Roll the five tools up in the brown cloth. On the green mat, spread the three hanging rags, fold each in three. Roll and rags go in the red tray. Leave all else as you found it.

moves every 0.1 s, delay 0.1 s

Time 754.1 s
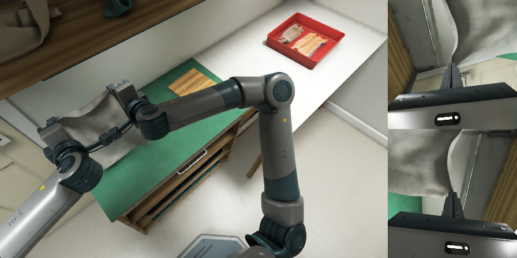C559 R435630375437533570478406525002e557615356 L399630342436533569523594475002e398625225

R477503527 L477504526e500511517
R478503526499500500500 L477503526500500499500e501510517
R478504525499500500500 L478504525499500499500
R479504525 L479504525
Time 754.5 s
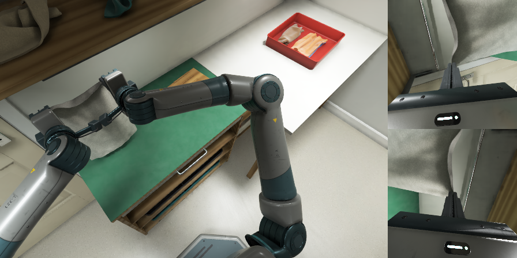C559 R426632385437535569476406526002e551618357 L390632352437535569524594474002e398628231

R479504525499500499500 L479504525
R479504524 L479504524500500500500
R482503521 L482504520500500499500
R487502516e485506499 L486502515
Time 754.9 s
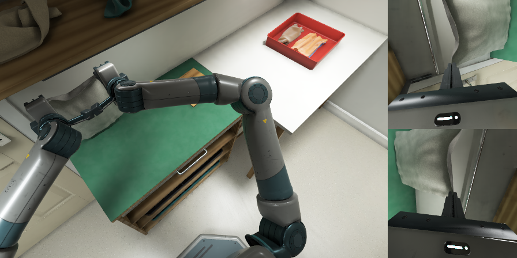C559 R418634394438537569475407528002e544622357 L382634361437537569525593473002e399631237

R493500508500500500500 L493501509
R498499503
hold
hold
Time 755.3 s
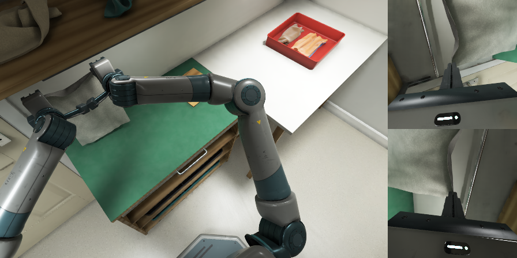C559 R415634398438537569475407528002e541623357 L379635366438537569525593473002e400632240

hold
hold
hold
hold
